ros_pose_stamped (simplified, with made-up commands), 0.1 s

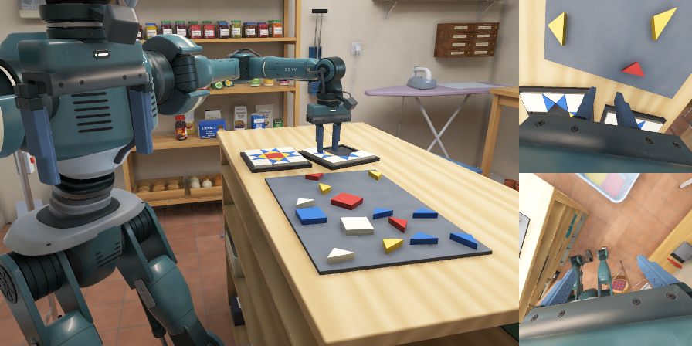R 355 -217 253, 0 0 -100, 0 -100 0, 110. L 313 514 78, 0 1 -100, -67 -74 -1, 34. Base. Camera 725 -475 376, -51 79 -33, 84 54 -2
right_pose: {position: {x: 0.3551, y: -0.2167, z: 0.2530}, orientation: {x: -1.000, y: 0.000, z: 0.000, w: 0.000}}
right_gripper: {position: 0.1100}
left_pose: {position: {x: 0.3132, y: 0.5135, z: 0.0784}, orientation: {x: -0.933, y: 0.360, z: 0.001, w: 0.003}}
left_gripper: {position: 0.0337}
base: {forward: 0.0000, left: 0.0000, turn_left: 0.000}

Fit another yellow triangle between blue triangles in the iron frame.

right_pose: {position: {x: 0.3553, y: -0.2167, z: 0.2528}, orientation: {x: -1.000, y: 0.000, z: 0.000, w: 0.000}}
left_pose: {position: {x: 0.3355, y: 0.4600, z: 0.0774}, orientation: {x: -0.916, y: 0.400, z: -0.003, w: 0.002}}
base: {forward: 0.0001, left: -0.0001, turn_left: -0.001}
